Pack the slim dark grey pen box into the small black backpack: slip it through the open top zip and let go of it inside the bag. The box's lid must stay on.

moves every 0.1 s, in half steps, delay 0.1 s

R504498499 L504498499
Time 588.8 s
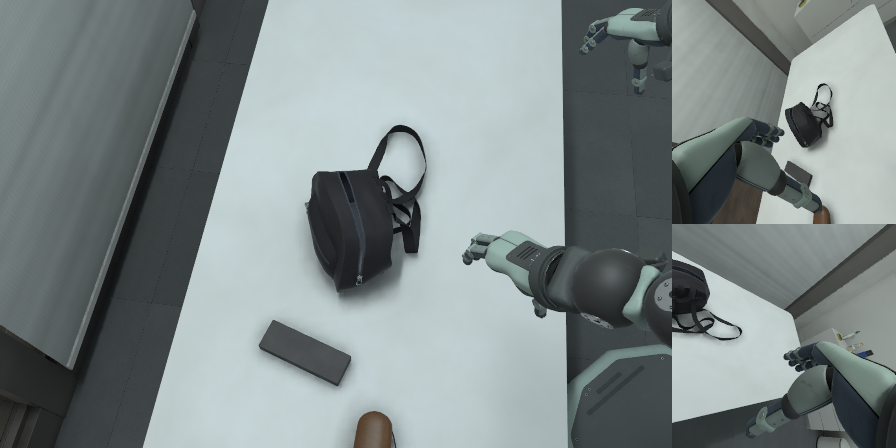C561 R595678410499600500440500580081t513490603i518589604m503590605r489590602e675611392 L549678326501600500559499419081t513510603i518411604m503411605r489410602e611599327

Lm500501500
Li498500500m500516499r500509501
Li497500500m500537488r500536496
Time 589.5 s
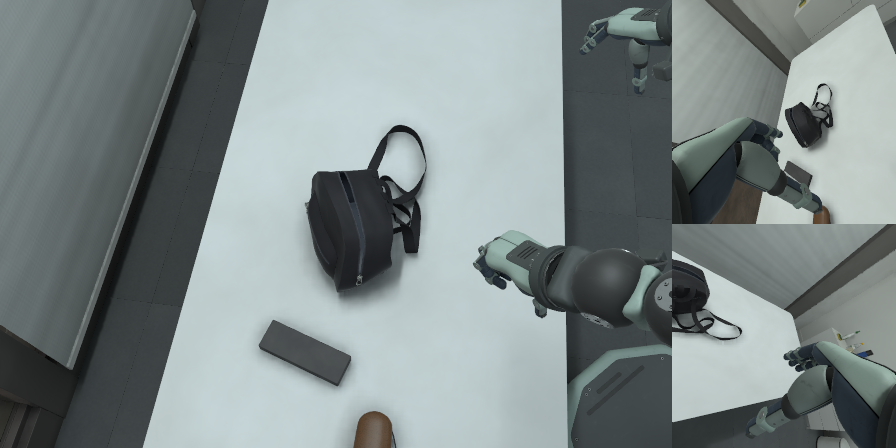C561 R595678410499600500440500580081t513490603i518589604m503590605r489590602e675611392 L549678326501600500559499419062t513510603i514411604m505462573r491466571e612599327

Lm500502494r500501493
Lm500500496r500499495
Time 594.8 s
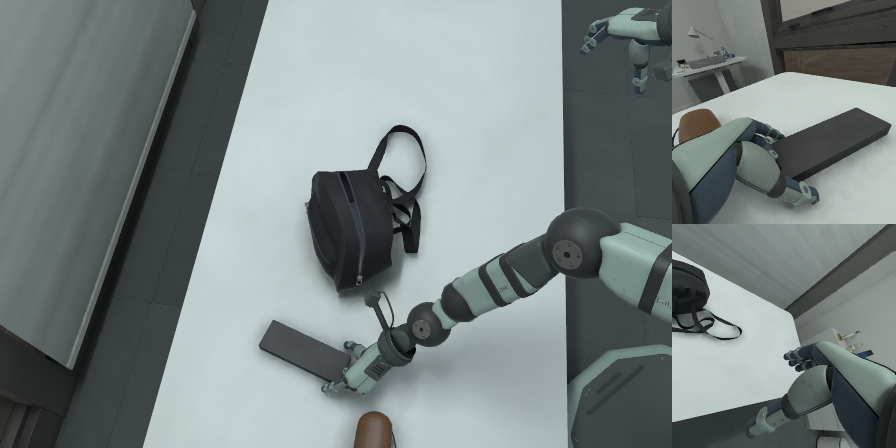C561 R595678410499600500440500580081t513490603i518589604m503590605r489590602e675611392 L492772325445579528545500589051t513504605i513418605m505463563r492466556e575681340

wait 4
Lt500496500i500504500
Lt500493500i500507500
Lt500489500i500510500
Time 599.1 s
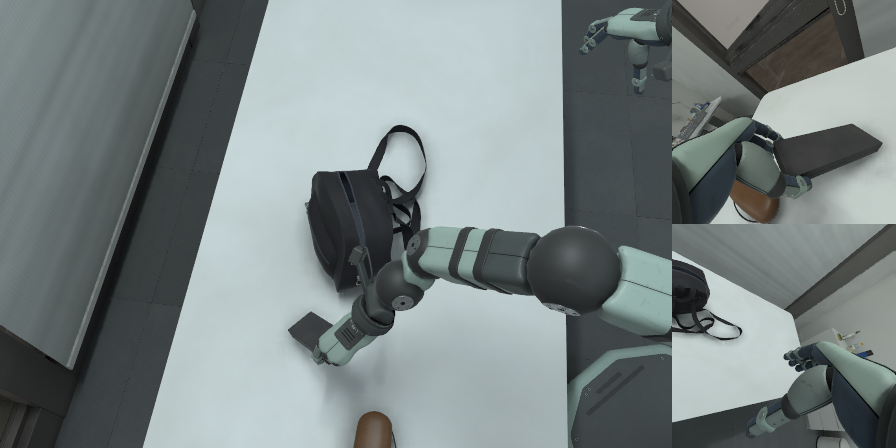C561 R595678410500600500440500580081t513490603i518589604m503590605r489590602e675611392 L493746328494600507580501561034t513492605i512430605m505462553r491464547e560649317

L510406533468548484500
L513400541470550490500
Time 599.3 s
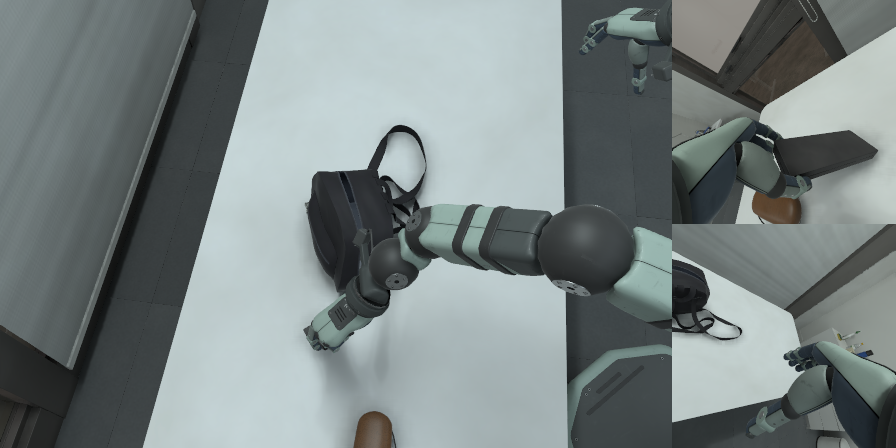C561 R595678410500600500440500580081t513490603i518589604m503590605r489590602e675611392 L493737330503600494589500545034t513492605i512430605m505462553r491464547e563644321

L517396550471554496500
L520400558472556500500
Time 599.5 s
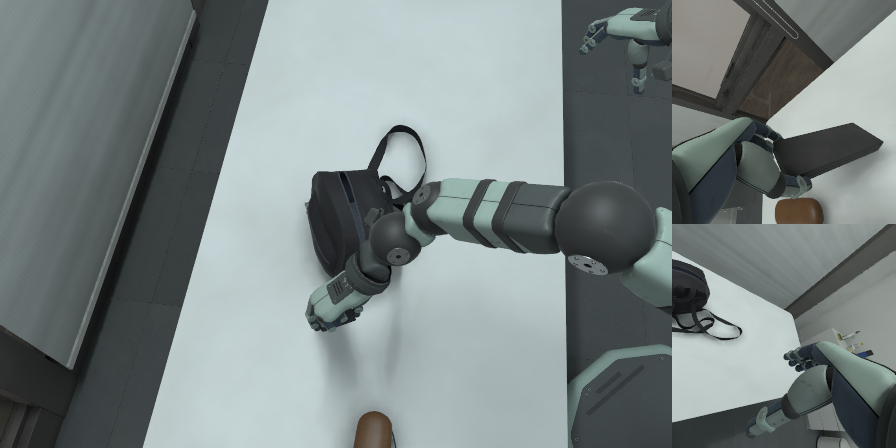C561 R595678410500600500440500580081t513490603i518589604m503590605r489590602e675611392 L494727334505598482596500528034t513492605i512430605m505462553r491464547e566637323

L522408562472556504500
L523418568471558506500
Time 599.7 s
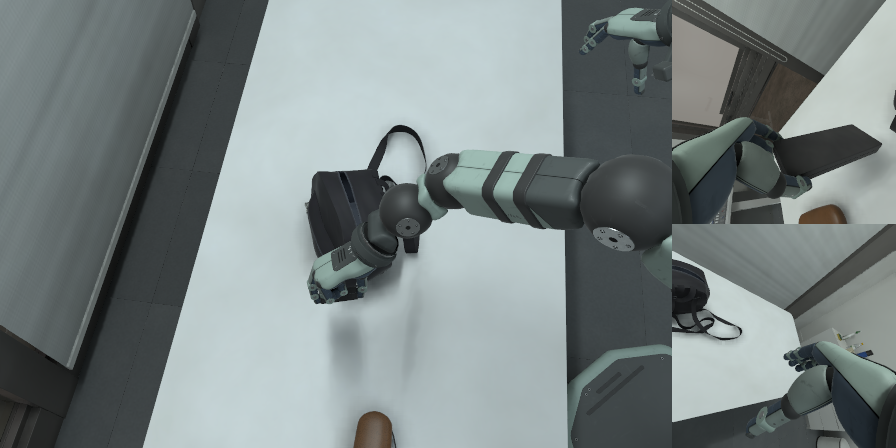C561 R595678410500600500440500580081t513490603i518589604m503590605r489590602e675611392 L496716340500596472600502508034t513492605i512430605m505462553r491464547e571630326

L525428571471558510500
L527438571472556516500
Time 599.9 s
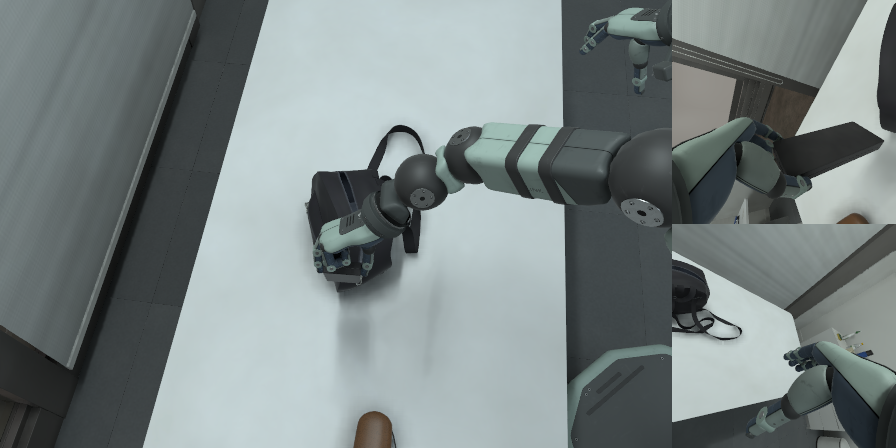C561 R595678410499600500440500580081t513490603i518589604m503590605r489590602e675611392 L498707347491592463599504486034t513492605i512430605m505462553r491464547e577624329

L528446573472556520500
L528458573475556521500
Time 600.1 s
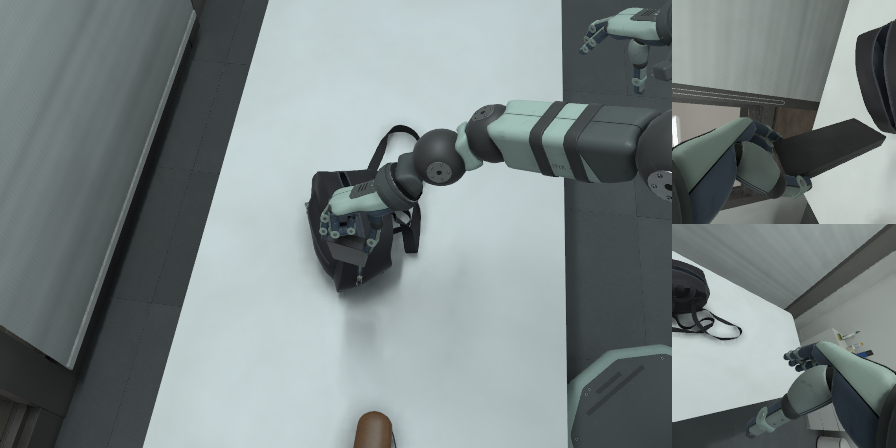C561 R595678410500600500440500580081t513490603i518589604m503590605r489590602e675611392 L500701354478587457594506465034t513492605i512430605m505462553r491464547e582620332

L527468571477554525500
L527476567480554529500
